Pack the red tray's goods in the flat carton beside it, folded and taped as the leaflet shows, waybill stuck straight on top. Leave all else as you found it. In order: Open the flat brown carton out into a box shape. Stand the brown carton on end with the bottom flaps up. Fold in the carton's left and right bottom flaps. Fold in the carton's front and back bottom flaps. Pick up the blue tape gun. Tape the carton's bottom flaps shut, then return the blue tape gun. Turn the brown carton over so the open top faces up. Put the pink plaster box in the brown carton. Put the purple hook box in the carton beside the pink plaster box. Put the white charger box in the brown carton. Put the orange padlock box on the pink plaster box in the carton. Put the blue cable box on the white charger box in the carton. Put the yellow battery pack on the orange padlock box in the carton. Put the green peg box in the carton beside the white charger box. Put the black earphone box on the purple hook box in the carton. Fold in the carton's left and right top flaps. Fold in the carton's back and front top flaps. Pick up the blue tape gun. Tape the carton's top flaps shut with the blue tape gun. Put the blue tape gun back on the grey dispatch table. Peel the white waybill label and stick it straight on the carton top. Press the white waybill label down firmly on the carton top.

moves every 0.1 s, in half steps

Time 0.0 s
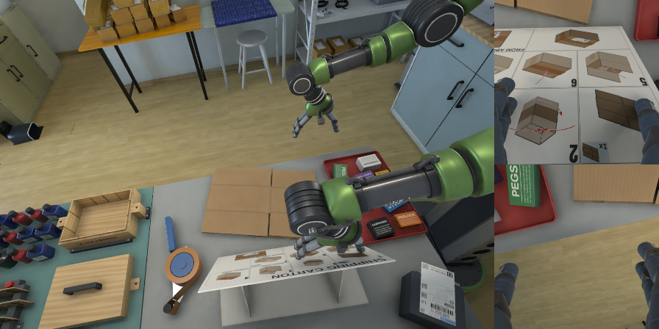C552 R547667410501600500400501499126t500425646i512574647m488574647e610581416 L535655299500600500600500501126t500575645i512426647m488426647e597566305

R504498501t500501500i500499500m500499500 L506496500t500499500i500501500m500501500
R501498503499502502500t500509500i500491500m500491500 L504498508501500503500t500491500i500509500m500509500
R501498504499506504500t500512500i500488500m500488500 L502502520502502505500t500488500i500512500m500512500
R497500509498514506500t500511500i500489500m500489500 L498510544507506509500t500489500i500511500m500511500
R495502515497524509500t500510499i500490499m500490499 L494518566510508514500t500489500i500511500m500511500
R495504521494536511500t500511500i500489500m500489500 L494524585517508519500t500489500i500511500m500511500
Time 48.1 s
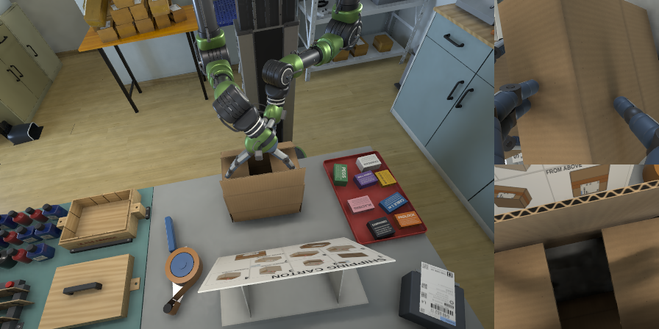C552 R496652355496594466400496502126t500401630i512602629m488599631e461616457 L499658388468556424522583551086t500550646i512451647m488442646e577615480

R479414488t500496497m500504497 L501528504m500515501
R462416482t500496497 L501526504m500517501
R445422477500498500500 L500524506m500518501
R430438465498494499500 L502524507m500519501
R423454452495490496500 L501524509m500520501
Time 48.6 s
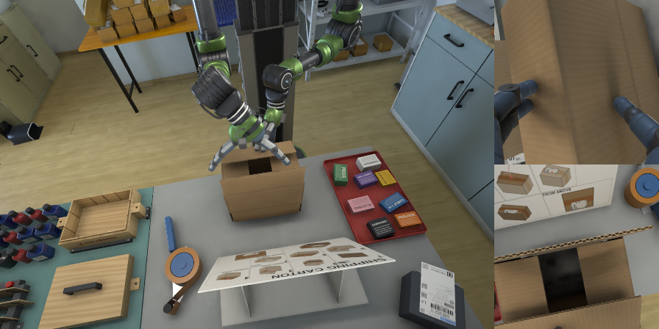C552 R487636350497594465400497500126t500397627i512602629m488602629e462615450 L499662388468556424522583551085t500550646i512450646m488445646e577615480

R421476441493486495500 L502522507m500520501
R426496434491484495500 L502522507m500520501
R436514440491484497500 L502520505t500497500i500503500m500508501
R451528458492486497500 Lt500494500i500506500m500506500
R466534482 L502512505m500504500
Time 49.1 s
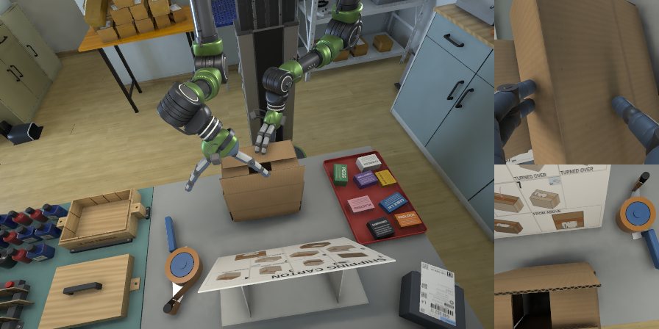C552 R473637338504592460401500489126t500397627i512602629m488602629e460614440 L499665388468556424522583552083t500547645i512449646m488446647e577615480

R481532506 L502510505503500499500
R490524524 L501508504i500507501
R495514534 Lt500498500i500507501m500506501
R496508541 Lt500499500i500506501m500505501
R495508545 Lt500501500i500506501
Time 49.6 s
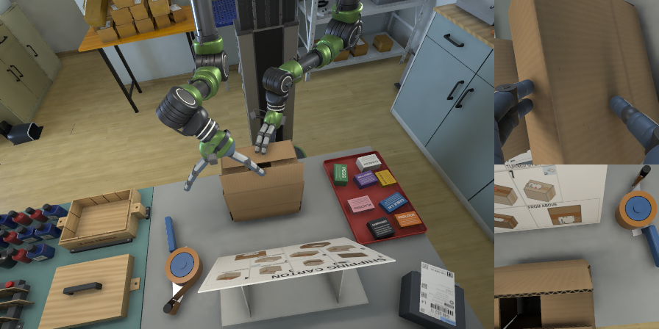C552 R471641343505591460401500489126t500397627i512602629m488602629e460615445 L499665388468557424522582552083t500546645i512447646m488444646e577615480

R496514547 Lt500502500i500505500m500505500
R496522549
R496532549 Lm500504500
R495542545 Li500505501m500504501
R496550537 Lt500501500
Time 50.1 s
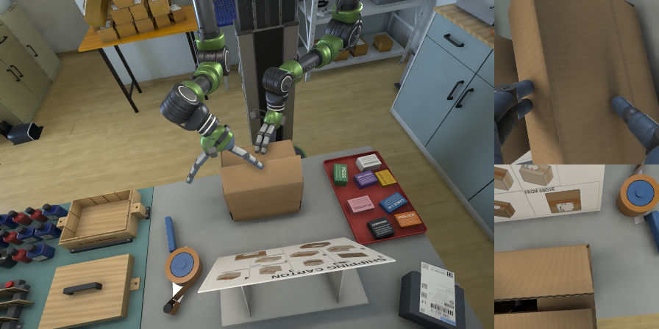C552 R470646352506591460401502489126t500396626i512602629m488602629e461616455 L499665389468556424522583552085t500548645i512447646m488444646e577615480

R496558528t500501501
R497560520 Lt500499500i500506501m500506501
R499558515 Lt500496500i500509501m500508501
R499550508t500503502 Lt500497500i500508501m500507501
R499536504t500503503 L501502503t500503501i500503501m500504501
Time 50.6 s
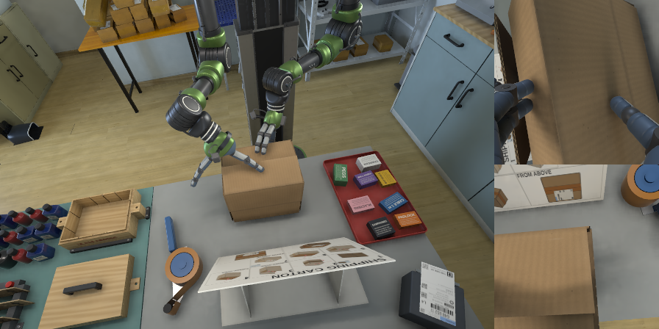C552 R470656355507591460401502488126t500396626i512602629m488602629e462616460 L499665389468556424522583552084t500546645i512447646m488444646e577615480

R500520500t500503503 L501496504t500509500i500499500m500501500
R499498496t500503502 L499484508t500510500i500498500m500500501
R501476492 L499466515i500498500m500501500
R503454486t500504504 L497448520t500504500i500499501
R502436477499500504500t500502502 L498436525m500505501
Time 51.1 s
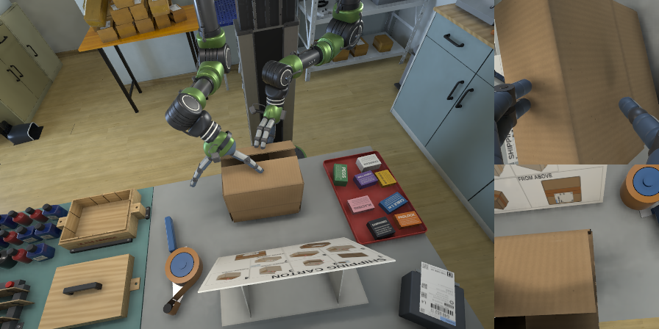C552 R470653354506591460401501488126t500398627i512602629m488602629e461616459 L499659391468557424522582552096t500557646i512444646m488442646e578615481

R504426470 L497430527
R504426470t500502501 L498436525
R505438474t500500499 L497448520m500501500
R504456482t500498498 L499466515m500499500
hold
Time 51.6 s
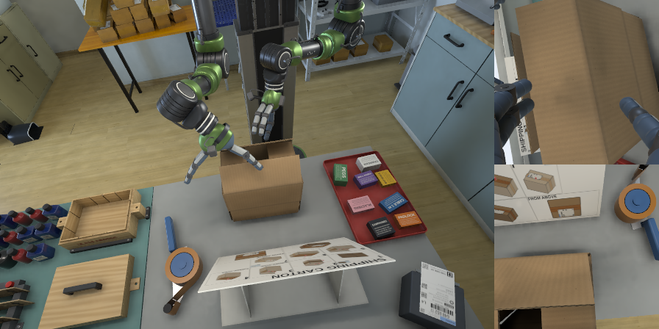C552 R471641348505591460401500488126t500400629i512602629m488602629e460615451 L499648395468557425522582553096t500557646i512444647m488445647e579615481

R501488498 L500492506
hold
hold
Rt500499499
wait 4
L501500504
hold
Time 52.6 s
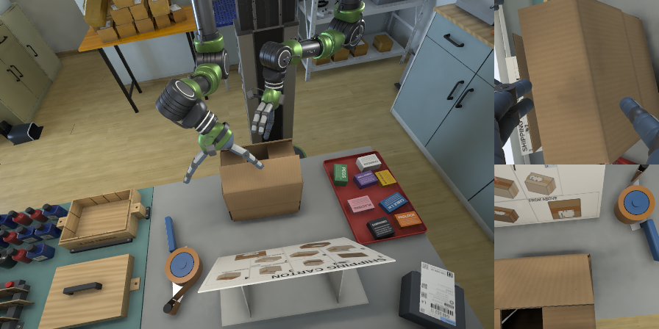C552 R471640348505591460401500488126t500398628i512602629m488602629e460615450 L499648395468557425522582553096t500557646i512444647m488444647e579615481

hold
hold
R492496499494498504500t500505503i500495503m500495503
R479492495486498510500t500513509i500487508m500487508
R458486487474494521500t500513509i500487508
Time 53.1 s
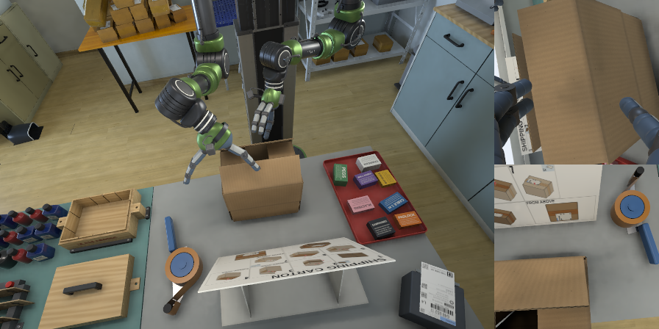C552 R469639347503590456401497487126t500406633i512594634m488595634e460615450 L499648395468557425522582553096t500557646i512444647m488444647e579615481

R439480481462492529500t500512509i500487508m500489507
R420478474455486539500t500512508i500489507m500490506
R409480470451482551500t500512508i500488508m500487509
R402486466451476561500t500513506i500490507m500487508
R400492465454470571500t500512504i500490505m500488506
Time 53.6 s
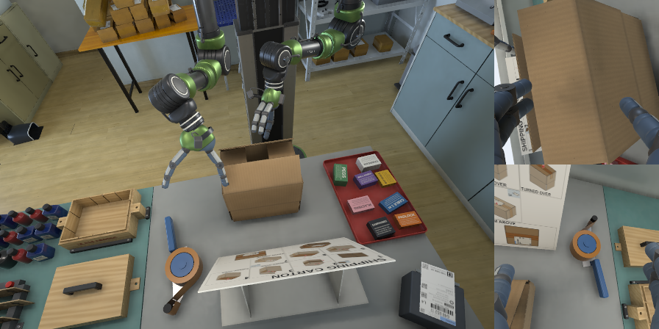C552 R451635340485569429410461482126t500424644i512578644m488578644e461616456 L499648395468557425522582553096t500557646i512444647m488444647e579615481

R398500465458462579500t500512502i500488503m500486503
R399506467464456585500t500513501i500488502m500488502
R407516470472448592500t500512500i500488501m500487501
R414522472479444597500t500511500i500488500m500488500
R424530476489440598500t500511500i500489500m500489500
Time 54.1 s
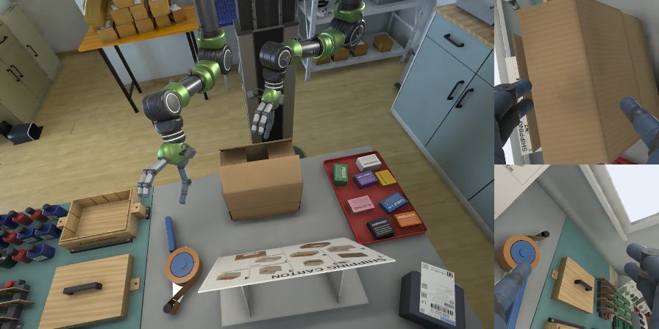C552 R431637332481538410459413472100t500442646i512560647m488559647e461616459 L499648395468557425522582553096t500557646i512444647m488444647e579615481

R431536478497438599500t500511500i500489500m500490500
R441544482504436599500t500511500i500488500m500489500
R448550484511434597500t500511500i500489500m500489500
R458554486518432595500t500511500i500489500m500489500
R464558488523430593500t500511500i500488500m500489500
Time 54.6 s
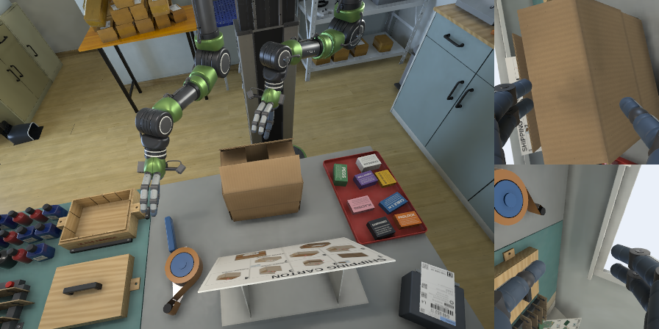C552 R420647328501536407537413467069t500458646i512544647m488544647e460616454 L499648395468557425522582553096t500557646i512444647m488444647e579615481

R474564491528428590500t500511500i500488500m500488500
R477570492533428588500t500505500i500489500m500489500
R482578496538428585500t500505500i500495500m500495500
R487582495544426581500t500502500i500499500m500499500
R493588495548426576500t500508498i500496499m500496499
